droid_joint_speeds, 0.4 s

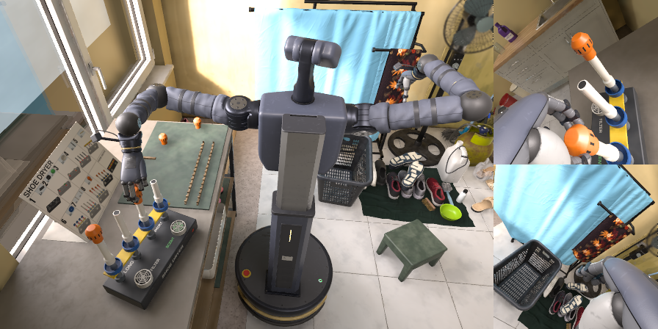R joints 36 117 -32 119 102 -49 16, 412 -460 299, 0 0 -100, 100 0 0, 96, tips 15 -12 123, 21 106 124, 4 106 125, -13 107 122, -28 104 102. L joints 102 77 60 109 -102 -69 6, -279 521 306, -1 0 -100, 97 23 -1, 33, tips 15 -24 124, 24 -71 125, 7 -72 124, -10 -43 56, -22 -42 51. Torso joints 688. Base. Camera -941 73 1113, 71 9 -70, 11 -99 -1

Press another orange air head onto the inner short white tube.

[0.00, 0.00, 0.00, 0.00, 0.00, 0.00, 0.00, 0.00, 0.000, 0.000, 0.000, 0.000, 0.000, 0.000, 0.000, 0.000, 0.000, 0.000, 0.000, 0.000, 0.000, 0.000, 0.000, 0.02, -0.02, 0.07, 0.02, 0.01, 0.09, 0.01, 0.82, 0.001, -0.005, -0.004, -0.002, 0.004, -0.003, -0.001, 0.004, -0.001, -0.002, 0.000, -0.002, -0.002, -0.002, -0.002, 0.000, 0.000, 0.000, 0.000]
